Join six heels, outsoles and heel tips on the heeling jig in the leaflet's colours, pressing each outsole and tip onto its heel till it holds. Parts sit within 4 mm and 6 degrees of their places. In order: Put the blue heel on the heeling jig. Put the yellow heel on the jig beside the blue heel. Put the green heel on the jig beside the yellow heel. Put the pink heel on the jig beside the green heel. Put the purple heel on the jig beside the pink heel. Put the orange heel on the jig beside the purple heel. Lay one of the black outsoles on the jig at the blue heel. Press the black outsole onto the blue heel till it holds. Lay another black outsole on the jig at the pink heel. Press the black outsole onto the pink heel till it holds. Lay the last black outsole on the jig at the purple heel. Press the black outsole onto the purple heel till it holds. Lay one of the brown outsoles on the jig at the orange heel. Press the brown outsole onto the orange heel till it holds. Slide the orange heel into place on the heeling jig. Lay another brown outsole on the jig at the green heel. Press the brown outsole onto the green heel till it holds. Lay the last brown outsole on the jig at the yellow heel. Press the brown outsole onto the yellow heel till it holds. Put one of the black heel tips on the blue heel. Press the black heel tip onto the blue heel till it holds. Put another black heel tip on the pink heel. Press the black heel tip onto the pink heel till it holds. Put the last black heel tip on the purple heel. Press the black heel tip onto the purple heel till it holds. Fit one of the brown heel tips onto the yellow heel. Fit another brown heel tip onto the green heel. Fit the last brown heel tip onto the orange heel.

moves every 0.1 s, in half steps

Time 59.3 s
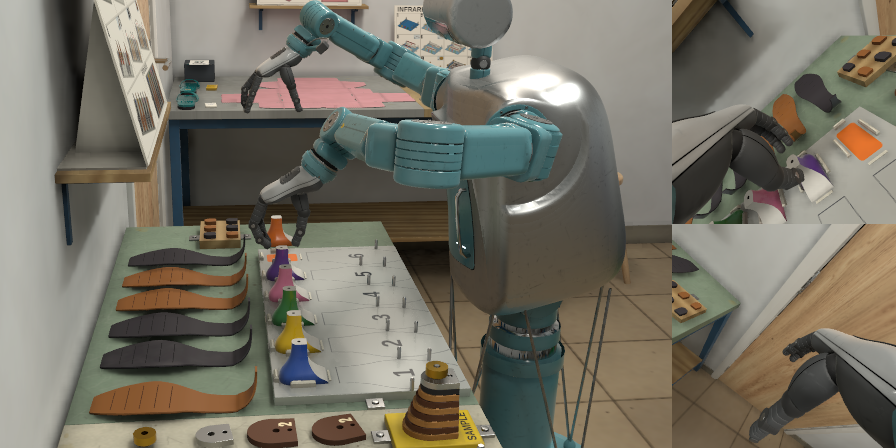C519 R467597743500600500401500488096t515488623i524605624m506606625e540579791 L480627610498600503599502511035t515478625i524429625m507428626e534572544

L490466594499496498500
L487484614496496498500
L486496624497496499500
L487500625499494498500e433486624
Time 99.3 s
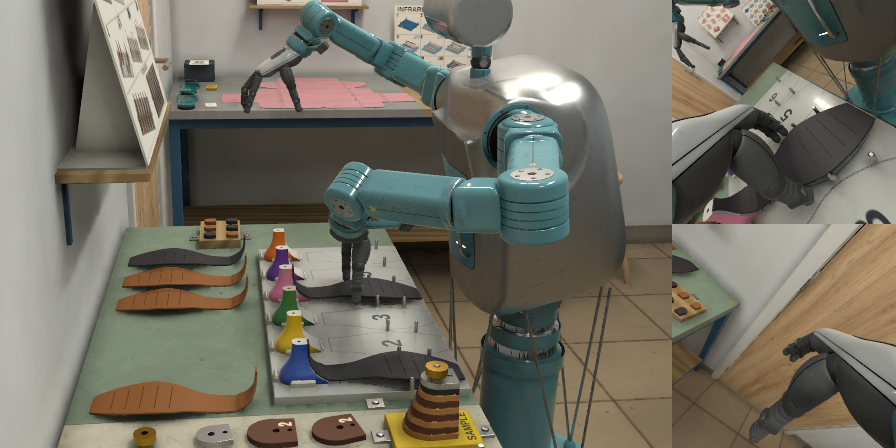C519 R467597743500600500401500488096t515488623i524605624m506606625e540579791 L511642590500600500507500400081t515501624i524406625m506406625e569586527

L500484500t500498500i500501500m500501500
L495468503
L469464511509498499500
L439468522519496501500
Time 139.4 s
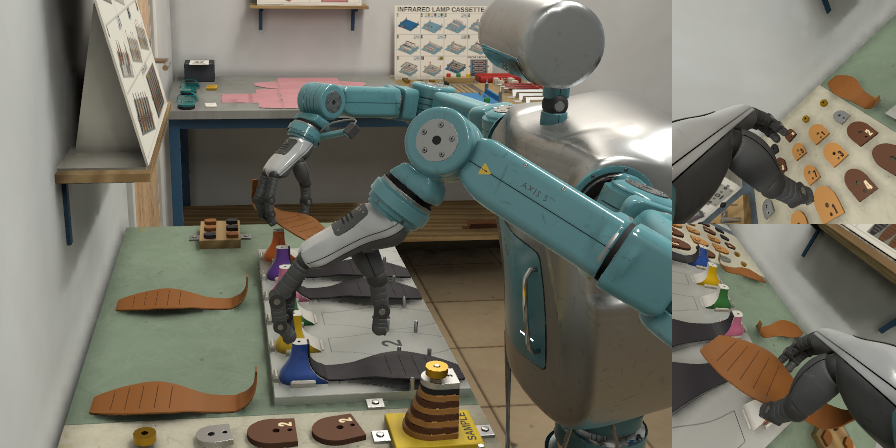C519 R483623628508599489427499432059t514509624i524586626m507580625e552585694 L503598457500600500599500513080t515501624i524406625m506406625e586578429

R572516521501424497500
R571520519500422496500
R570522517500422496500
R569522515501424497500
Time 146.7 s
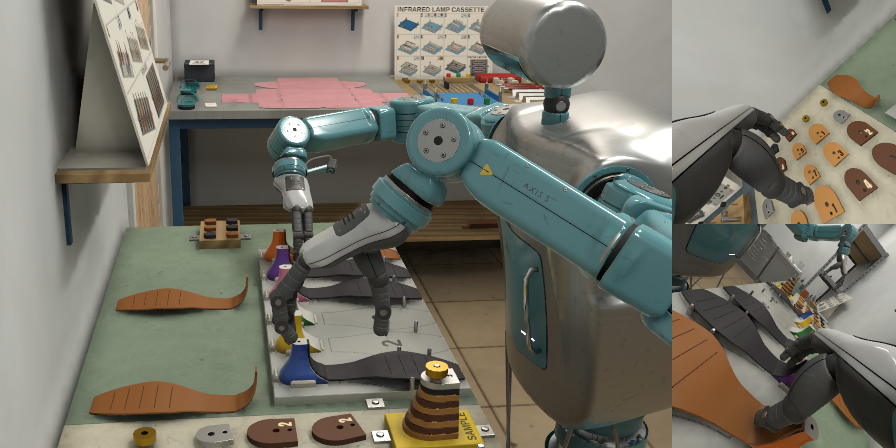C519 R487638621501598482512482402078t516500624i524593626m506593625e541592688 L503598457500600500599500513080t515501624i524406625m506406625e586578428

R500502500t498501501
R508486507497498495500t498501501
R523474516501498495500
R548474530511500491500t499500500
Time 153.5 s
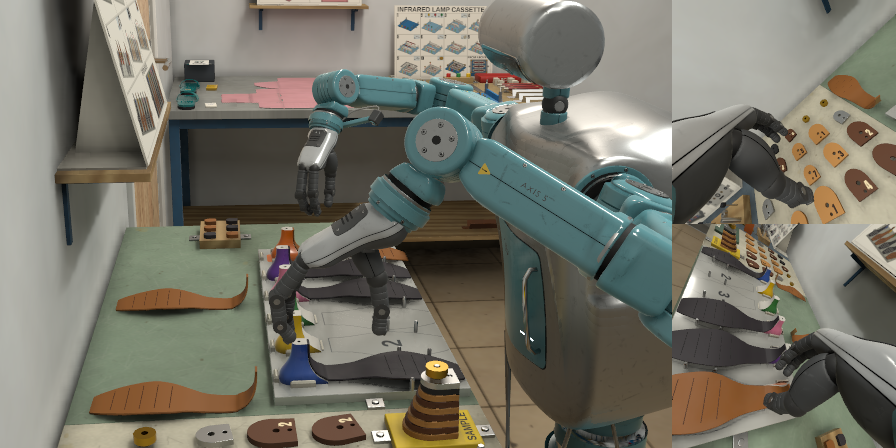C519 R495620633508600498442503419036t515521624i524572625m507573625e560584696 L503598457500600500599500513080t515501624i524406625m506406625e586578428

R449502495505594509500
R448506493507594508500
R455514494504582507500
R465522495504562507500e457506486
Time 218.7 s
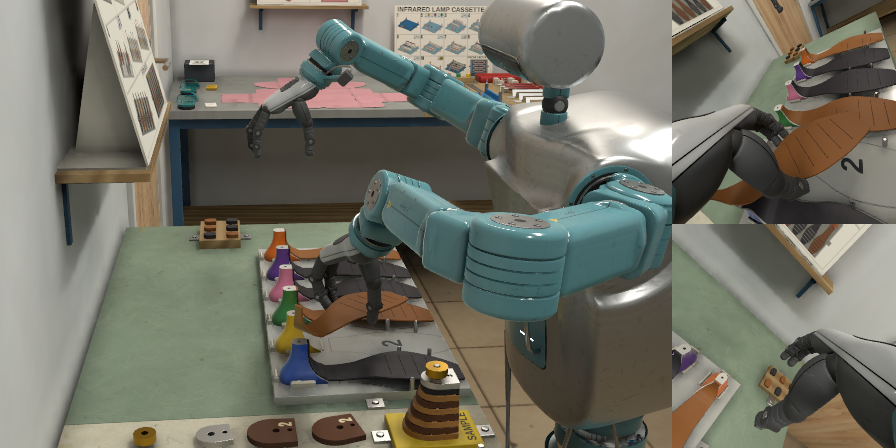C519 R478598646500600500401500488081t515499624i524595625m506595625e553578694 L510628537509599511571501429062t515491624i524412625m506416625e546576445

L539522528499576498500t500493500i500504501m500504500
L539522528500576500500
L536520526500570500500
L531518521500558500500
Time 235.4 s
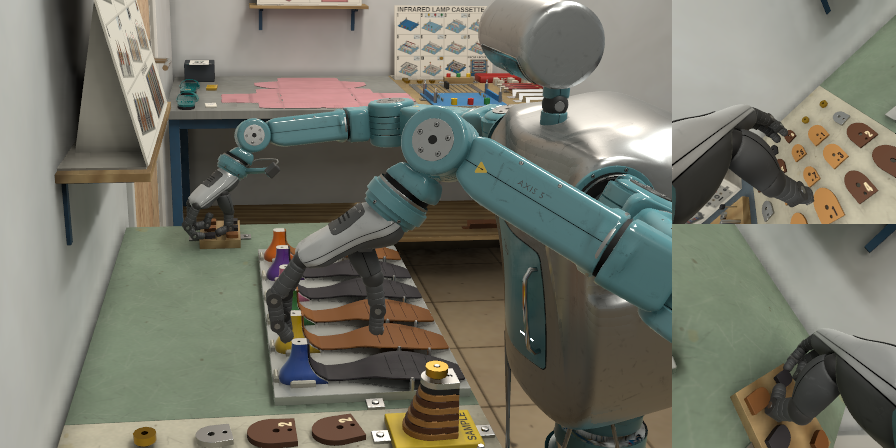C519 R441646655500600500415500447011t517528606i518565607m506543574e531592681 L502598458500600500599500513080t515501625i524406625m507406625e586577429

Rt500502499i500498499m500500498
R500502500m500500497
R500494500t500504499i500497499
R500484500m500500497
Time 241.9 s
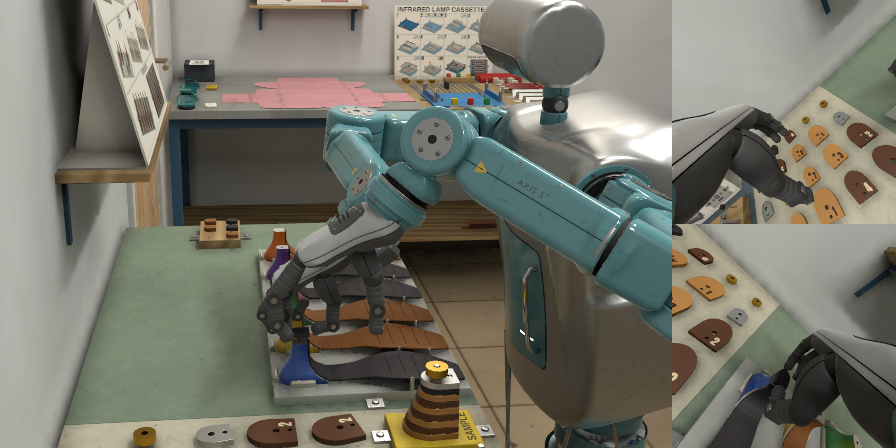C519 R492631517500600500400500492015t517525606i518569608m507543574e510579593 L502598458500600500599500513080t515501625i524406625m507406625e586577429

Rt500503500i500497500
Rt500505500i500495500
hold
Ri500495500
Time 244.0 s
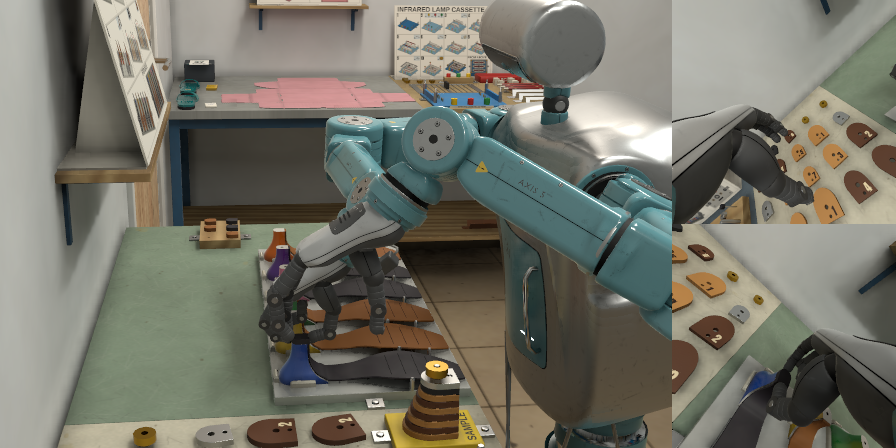C519 R492634517500600499400500492010t517529606i518564607m507545563e510583593 L502598458500600500599500513080t515501625i524406625m507406625e586577429

R502498499
R502490499
hold
R500494500
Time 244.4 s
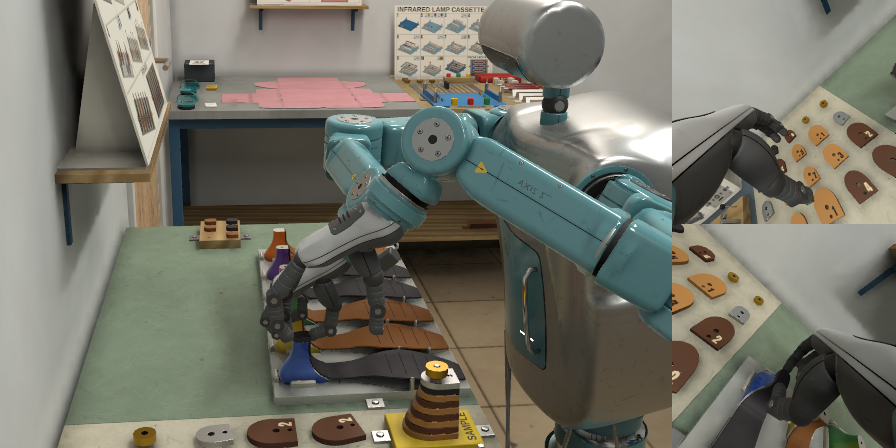C519 R492632517500600500400500492010t517529607i518563608m507545563e510583593 L502598458500600500599500513080t515501625i524406625m507406625e586577429

hold
hold
R497504502
R495510503
hold
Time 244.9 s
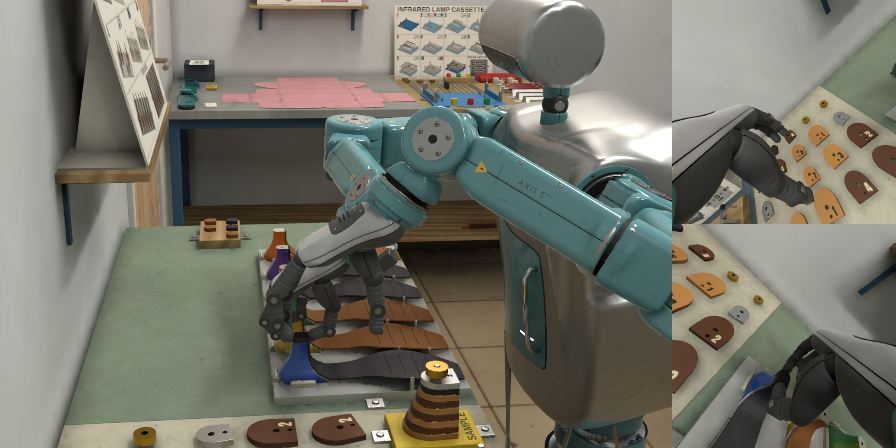C519 R492633518500600500400500492010t517529607i518563608m507545563e510583593 L502598458500600500599500513080t515501625i524406625m507406625e586577429

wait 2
Rt501511495i502490495
Rt500501500i500499500
Rt500499500i500501500
Rt500498500i500502500
Rt500497500i500502500
Rt500497500i500503500
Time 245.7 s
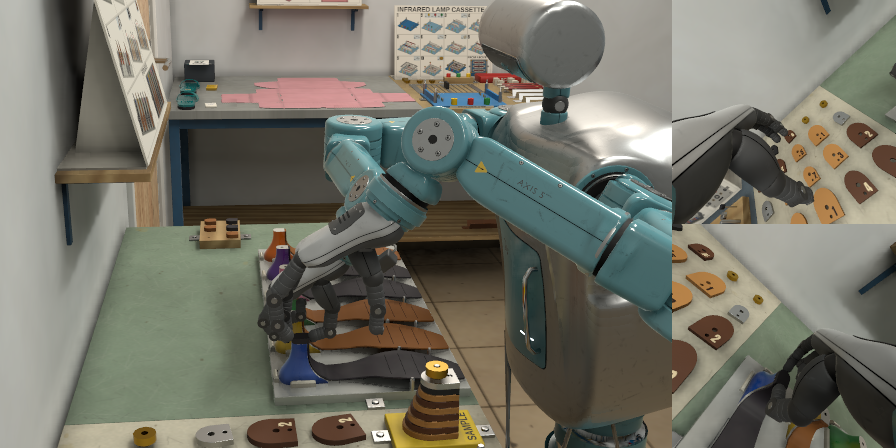C519 R491633518500600500400500492013t517527607i518565608m507545563e509583593 L502598458500600500599500513080t515501625i524406625m507406625e586577429

Rt499496501i499503500
Rt499497500
Rt500499500i500502500m500500502
Rt501501499m500499506
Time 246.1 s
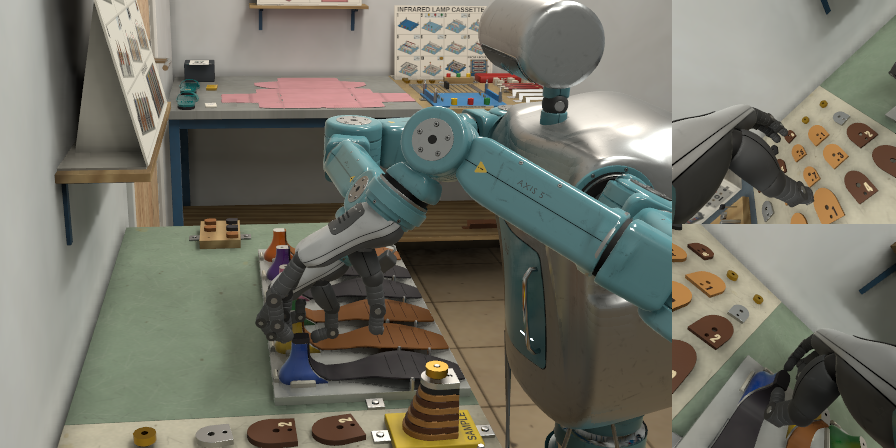C519 R491634518500600500400500492018t516523607i517568608m507544564e509583593 L502598458500600500599500513080t515501625i524406625m507406625e586577429

R499490503t501502499m500498507
R499470505m500499507
R492460530500498500500m499500505
R482466568500494500500
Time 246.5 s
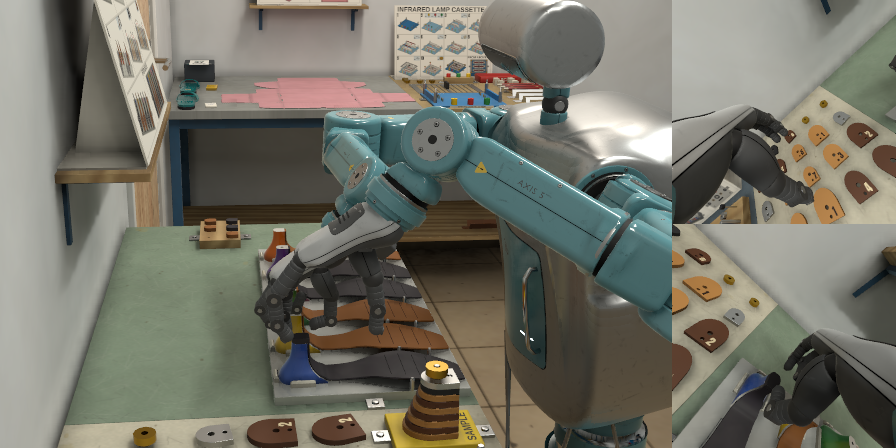C519 R491628520500600500400500491016t517525606i517569608m507543572e508581596 L502598458500600500599500513080t515501625i524406625m507406625e586577429

R474480598500490500500m500501502e471484605
R470492612500490500500e477490620
R470498615502490499500m500500501e487498625
R469500618502490499500e497504627
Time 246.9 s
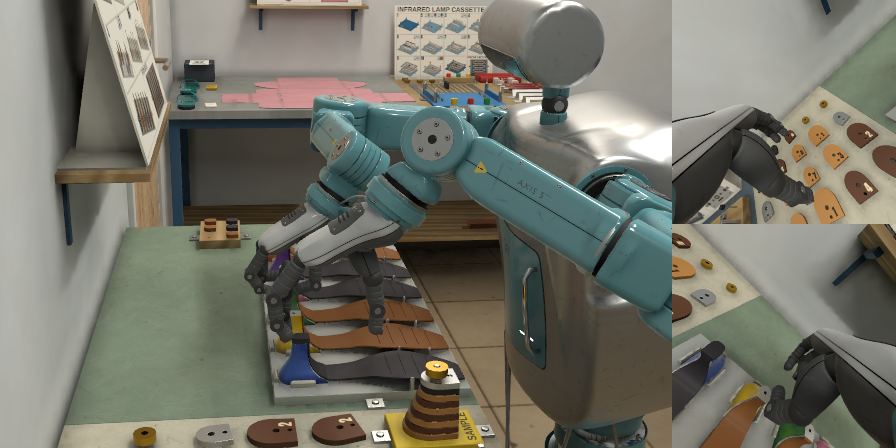C519 R485626543500600500401500484016t517525606i517569608m506544574e504579620 L502598458500600500599500512080t515501625i524406625m507406625e586577429

R468502616502490499500e508506625
R468502616502490499500e520506625
R470500615500488500500e532504623
R471500617500488500500e541506615
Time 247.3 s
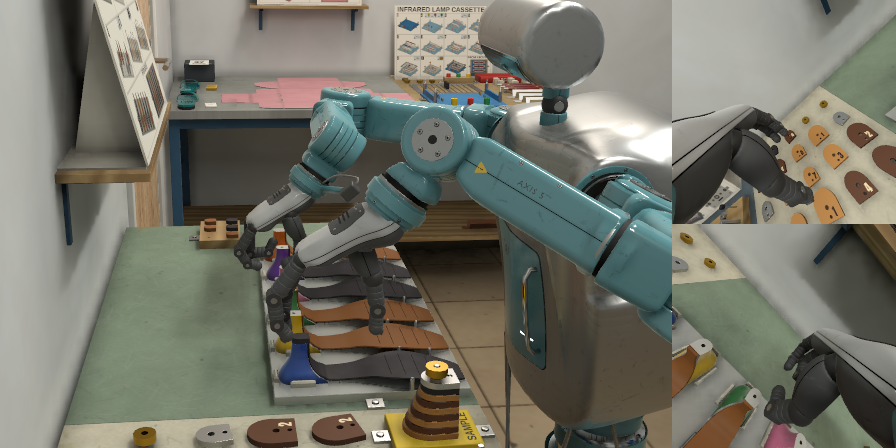C519 R478626567499600500403499476016t517525606i517569608m506543574e507580647 L502598458500600500599500512080t515501625i524406625m507406625e586577429

R470500615501490497500e550506610
R468500616501490497500e557506601
R468500616500490500500e562504591
R468500616500490500500
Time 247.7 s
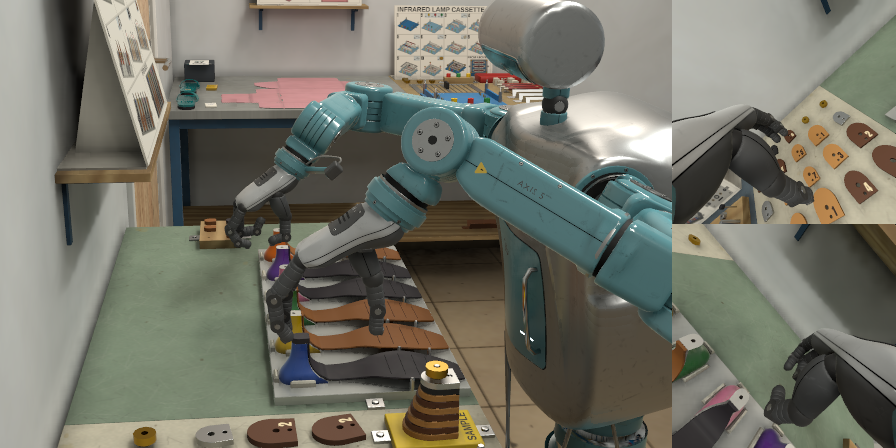C519 R471626592500600500405500468016t517525606i517569608m506543574e519581670 L502598458500600500599500513080t515501625i524406625m507406625e586577429

R470500615500490500500
R471502617500490500500
R469500618500490500500
R468500616502490499500
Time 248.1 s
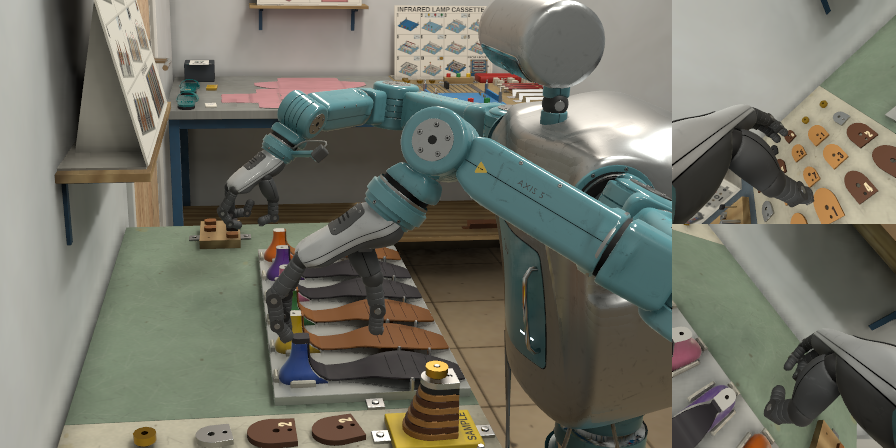C519 R464626617500600499408500461016t517525606i517569608m506543574e533583683 L502598458500600500599500513080t515501625i524406625m507406625e586577429

R468500616503490501500
R470500615501490502500
R470500615500488500500
R468502616500488500500
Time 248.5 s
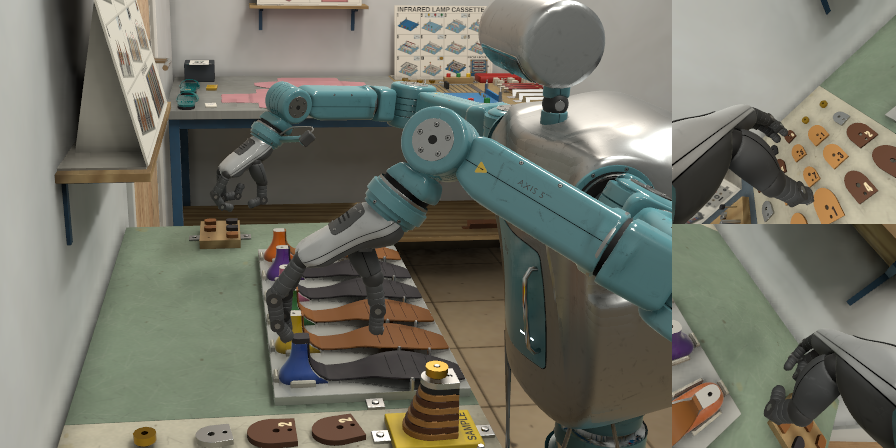C519 R458626642500600500411500454016t517525606i517569608m506543574e541585689 L502598458500600500599500513080t515501625i524406625m507406625e586577429

R469504613501490502500e507496505
R473512608503490501500
R479526586503492501500
R487550554
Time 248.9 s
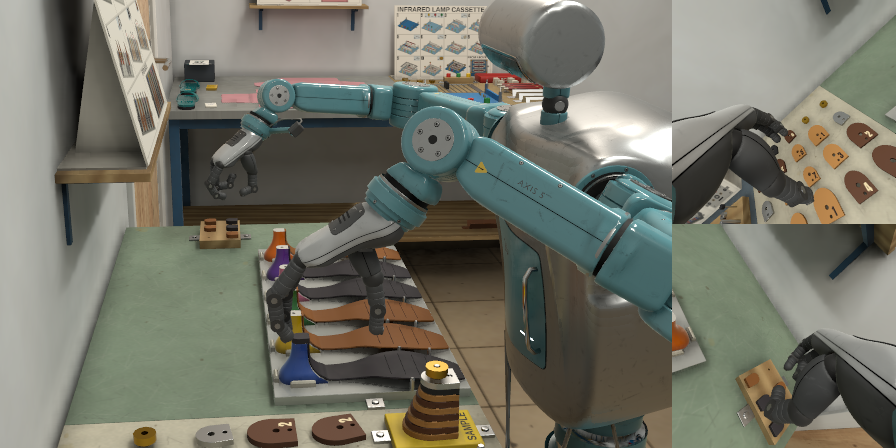C519 R452629664500600500415500448016t517525606i517569608m506543574e542585689 L502598458500600500599500513080t515501625i524406625m507406625e586577429

R492558526500498500500
R498552508
R500536500
hold
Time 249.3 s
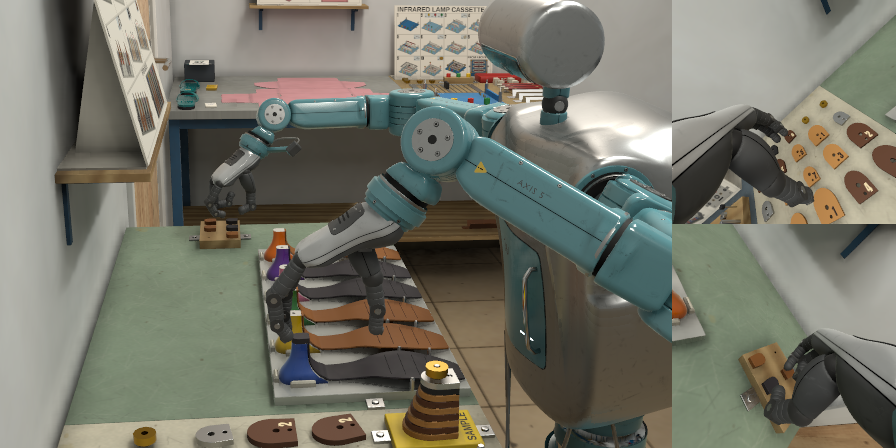C519 R451639667500600500415500447016t517525606i517569608m506543574e541588688 L502598458500600500599500513080t515501625i524406625m507406625e586577429

hold
hold
hold
R500508500
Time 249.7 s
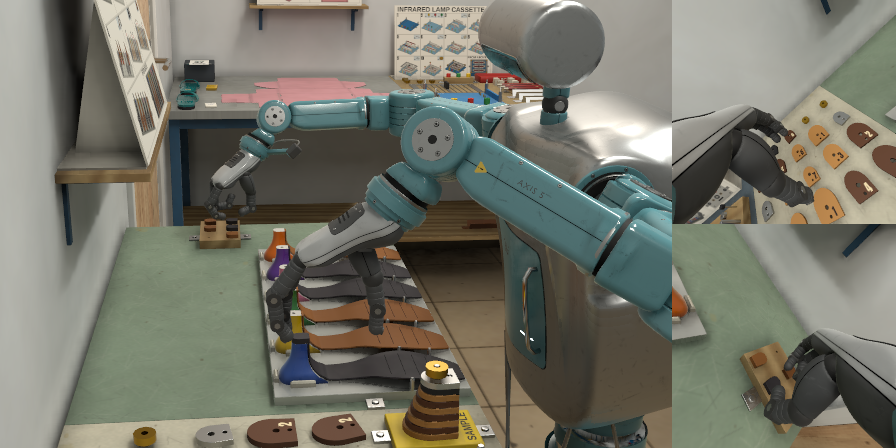C519 R451640667500600500415500447016t517525606i517569608m506543574e541588688 L502598458500600500599500513080t515501625i524406625m507406625e586577429

R500516500
R500526500
R500528500
R500524500
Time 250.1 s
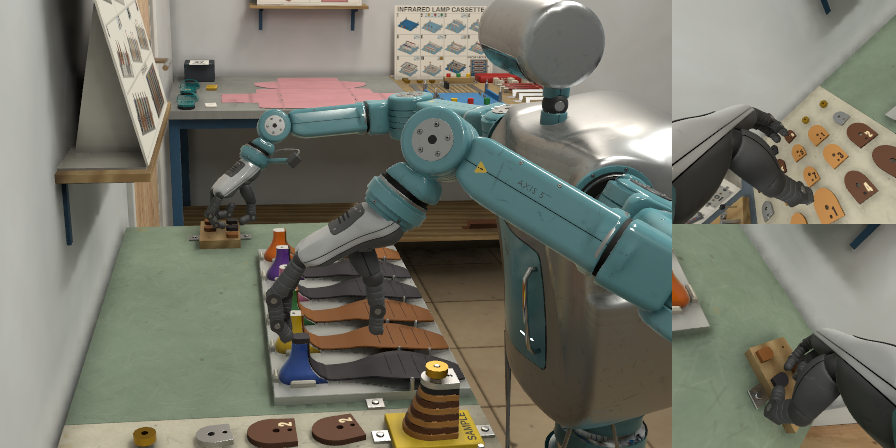C519 R451645667500600500415500447016t517525606i517569608m506543574e541590688 L502598458500600500599500513080t515501625i524406625m507406625e586577429

R500516500
R500510500
hold
hold
Rt500505500i500495500
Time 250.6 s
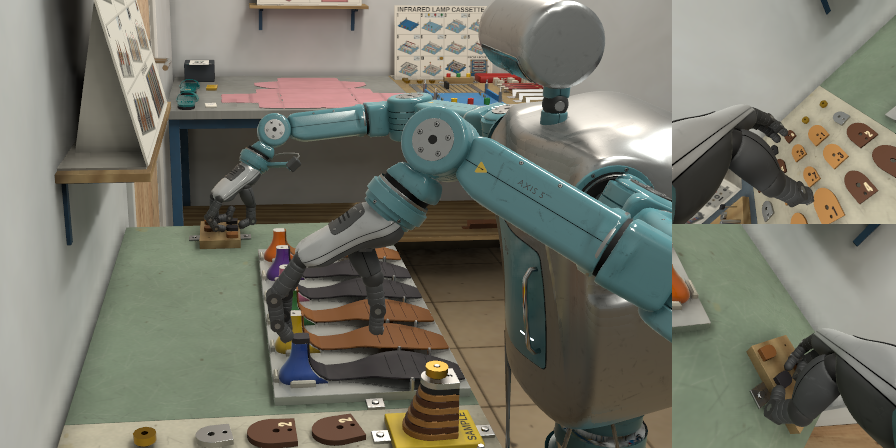C519 R451646667500600500415500447015t517525606i518568608m506543574e541590688 L502598458500600500599500513080t515501625i524406625m507406625e586577429

hold
R501502502502500499500
R501502502t500499500i500500501
Rt500501499i500498499m500500499
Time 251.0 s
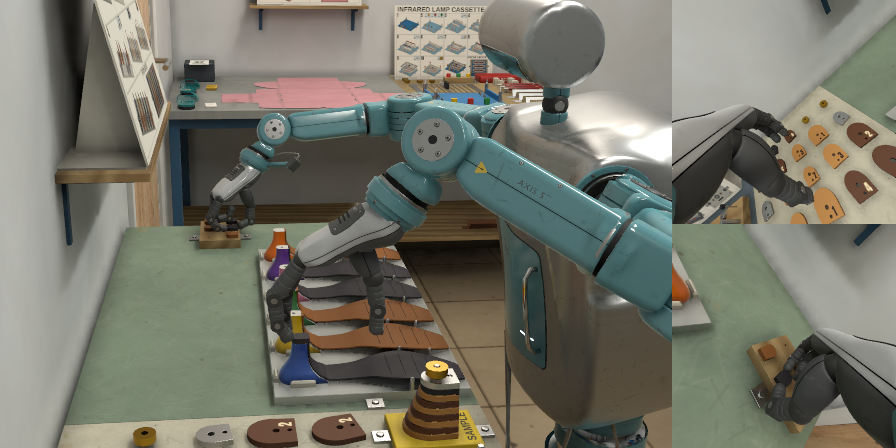C519 R451646667500600500415500447011t517528607i517565608m506543574e541590688 L502598458500600500599500513080t515501625i524406625m507406625e586577429

Ri500497499m500500497
R500498500t500503499i500496499
R500492500t501503499m500500497
R500476500t501504499m500500497
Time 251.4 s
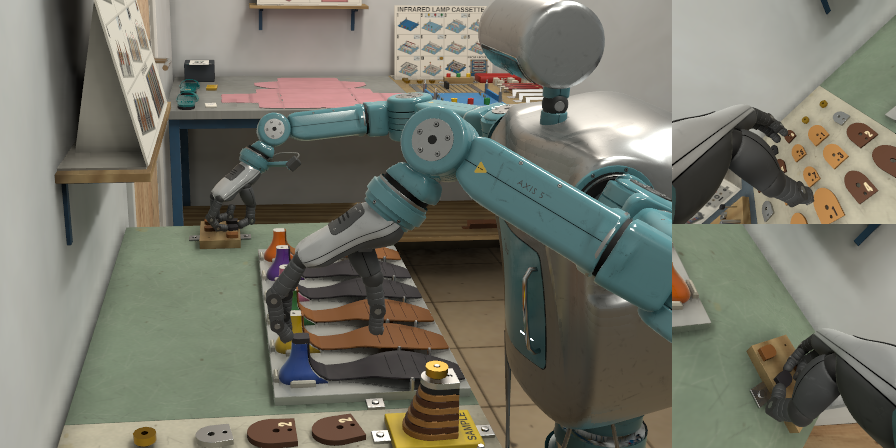C519 R451646667500600500415500447011t517528606i518564608m506543571e541590688 L502598458500600500599500513080t515501625i524406625m507406625e586577429

R500458500i501496499m500500497
R500442500m500500497
R501430497
R507428480t500504498m500500497
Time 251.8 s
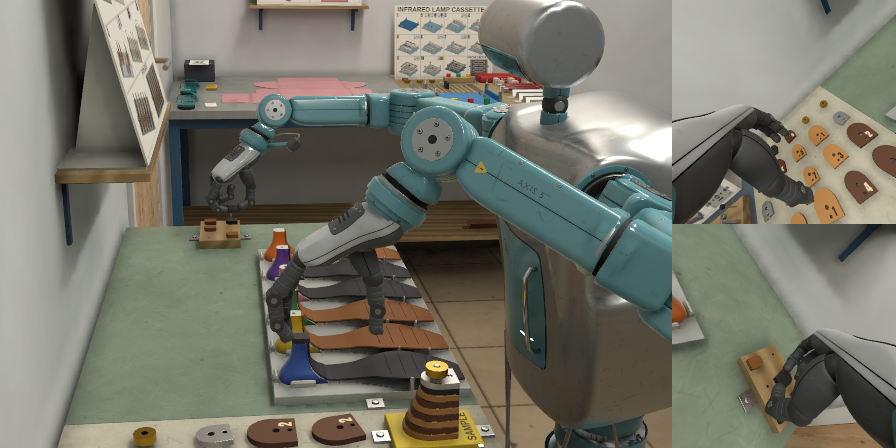C519 R451634667500600500415500447010t518528607i518564608m506543568e541587689 L502598458500600500599500513080t515501625i524406625m507406625e586577429

R519436449e510476506
R531454422
R539478401500498500500m500501498
R544496389
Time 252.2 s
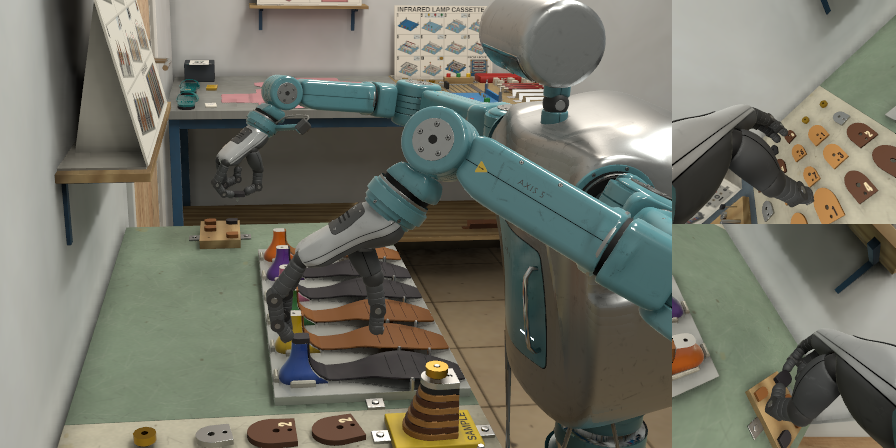C519 R457624652500600501415500447010t518528607i518564608m506544565e543584690 L502598458500600500599500513080t515501625i524406625m507406625e586577429

R544500384
R544500384
R544500384e476490486
R544500384
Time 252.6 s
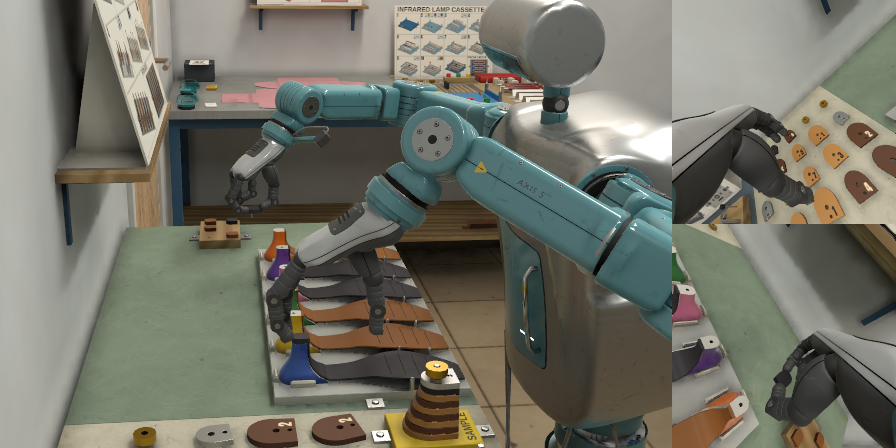C519 R467624627500600501415500447011t518528607i518564608m506544564e541583688 L502598458500600500599500513080t515501625i524406625m507406625e586577429

R544500384499498498500
R546500385
R546500385
R543502387
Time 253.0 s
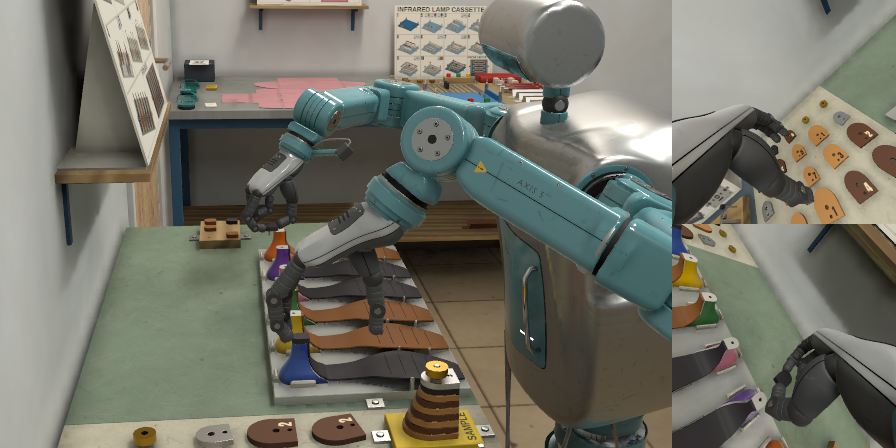C519 R476624603500600501416501446011t518528607i518564608m506544564e530582681 L502598458500600500599500513080t515501625i524406625m507406625e586577429

R542508393498498501500e441494442
R532516419e455494450
R517524458e476506475
R505524488
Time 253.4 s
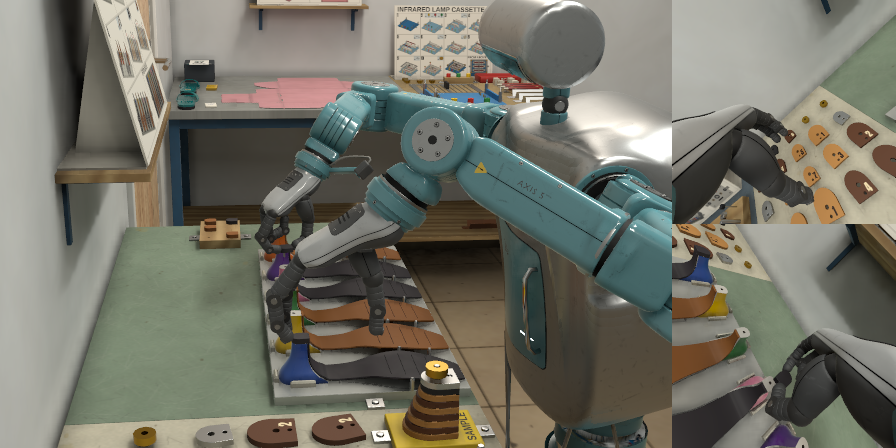C519 R483627586500600501416500445011t518528607i518564608m506544564e520582671 L502598458500600500599500513080t515501625i524406625m507406625e586577429

hold
hold
hold
hold
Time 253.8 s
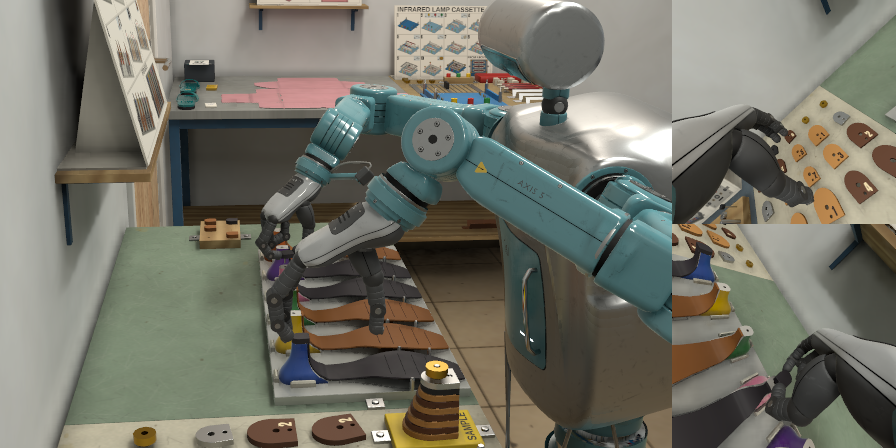C519 R483629586500600500416500445011t518528607i518564608m506544564e520583671 L502598458500600500599500513080t515501625i524406625m507406625e586577429

R500504500500510500500
R502506499500520500500
R502510499500516500500
R500510500500510500500
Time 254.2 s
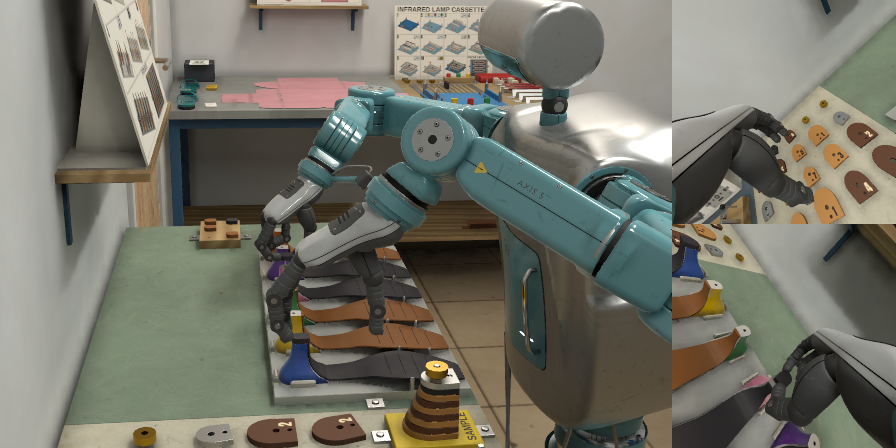C519 R483630585500600500412500453011t518528607i518564608m506544564e519584670 L502598458500600500599500513080t515501625i524406625m507406625e586577429

R500510500
hold
R500504500
hold
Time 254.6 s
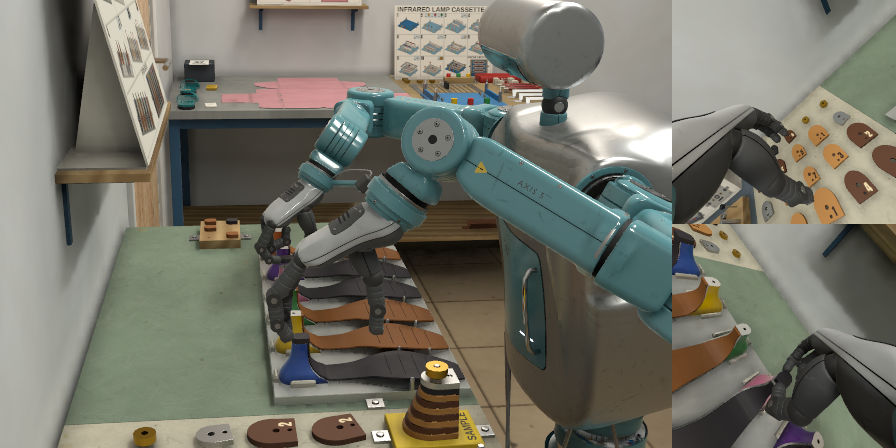C519 R483631585500600500411500455010t518529606i518564608m506544564e519584669 L502598458500600500599500513080t515501625i524406625m507406625e586577429

hold
hold
Rt500502499i500498499
Rt500500501i500499500
Rt500499500i500501500
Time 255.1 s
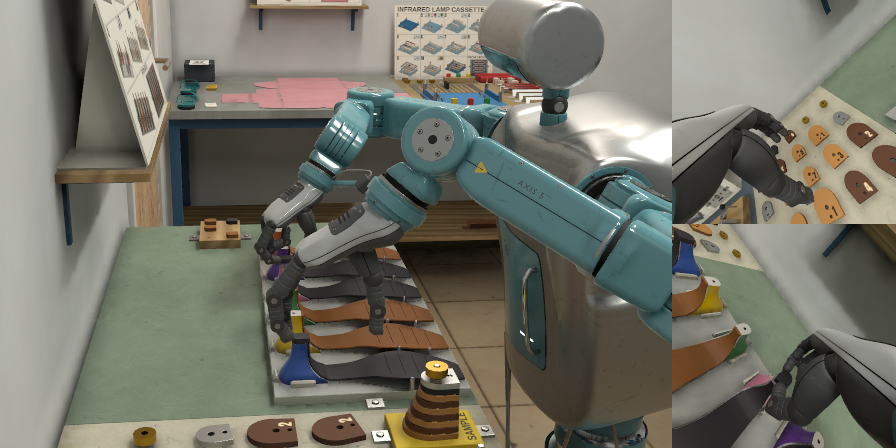C519 R483631585500600500411500455010t518529606i518564608m506544564e519584669 L502598458500600500599500513080t515501625i524406625m507406625e586577429

Rt500498500i500502500
Rt500497500i500503500
Rt500497501i500503500
Rt500498500m500500502
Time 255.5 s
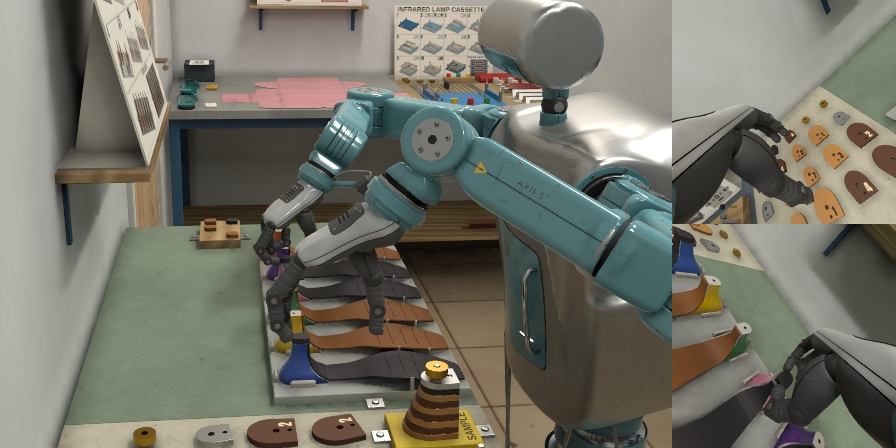C519 R483632586500600500411500455015t518526607i518567608m506544564e519584669 L502598458500600500599500513080t515501625i524406625m507406625e586577429

Ri499501500m500499506
R500498500500510500500t499500499m500499507
R501498502500530500500m500499507
R501498502500544500500
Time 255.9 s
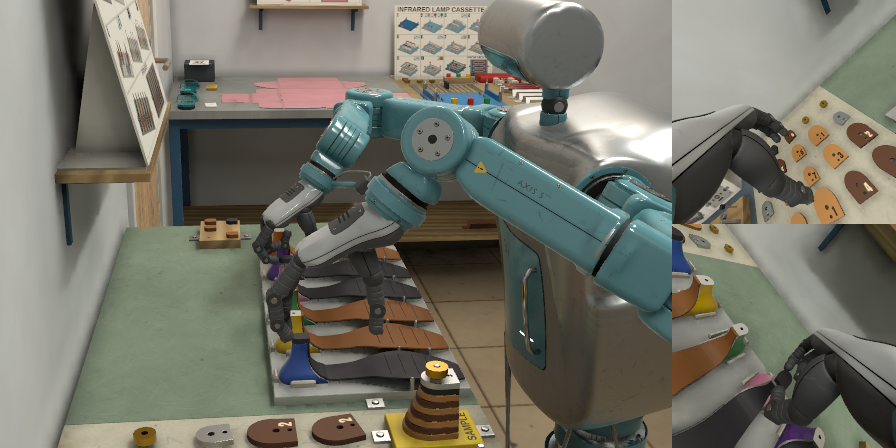C519 R483631586500600500407500464015t517525606i517568608m506543571e518584668 L502598458500600500599500513080t515501625i524406625m507406625e586577429

R500498500500550500500m500500503
R500496500500540500500
hold
hold
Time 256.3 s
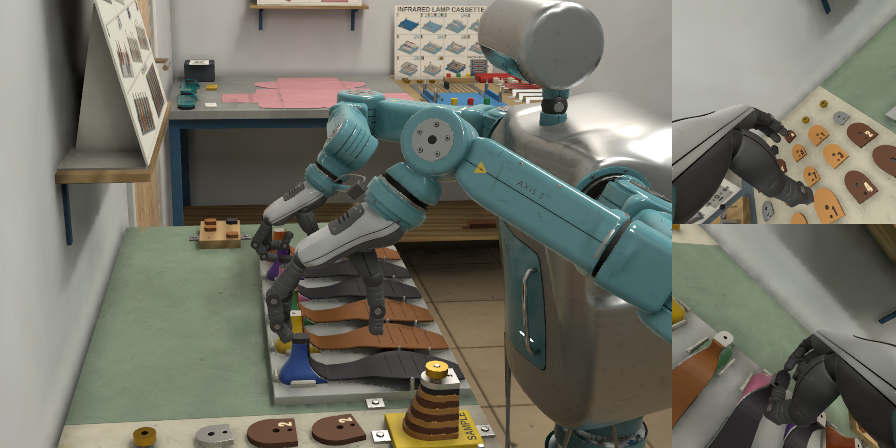C519 R483631586500600500400500490015t517525606i517568608m506543574e514584662 L502598458500600500599500513080t515501625i524406625m507406625e586577429

hold
hold
Rt501505500i501495500
hold
Ri501495500
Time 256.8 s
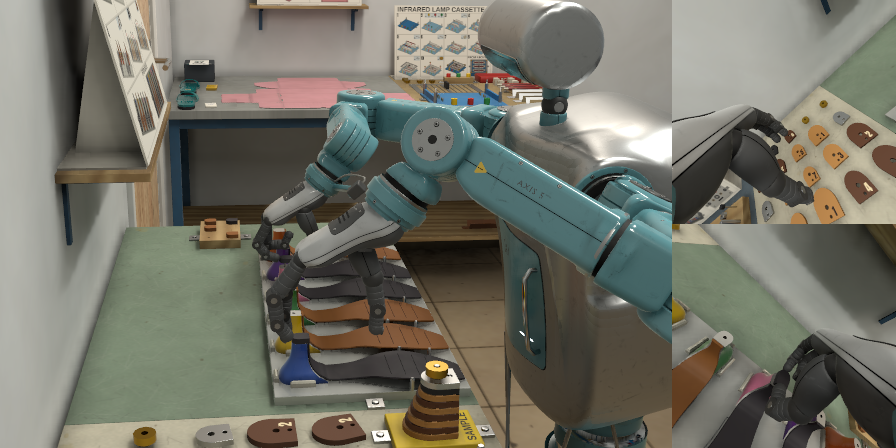C519 R483631586500600500401500490010t517529606i518565608m506543574e514584662 L502598458500600500599500513080t515501625i524406625m507406625e586577429

Rt500500501i500499500
Rt500505498i501493497m500500499
Rt501512494i502487493m500500497
Rt502518490i504482489
